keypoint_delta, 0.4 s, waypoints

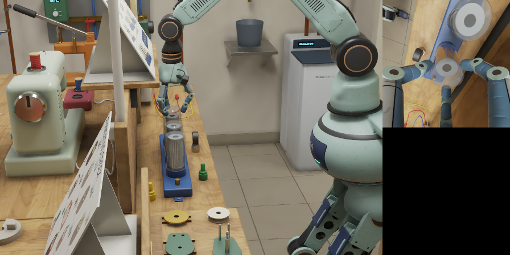R -69 607 1678, -1 100 -1, -100 -1 5, 52, tips 0 -33 146, 30 17 146, -30 17 146. Base. Camera 747, -1 37 93, 100 2 0

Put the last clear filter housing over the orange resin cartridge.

R498506499487500502516501500t500518493i475489489m524487489 B500500500
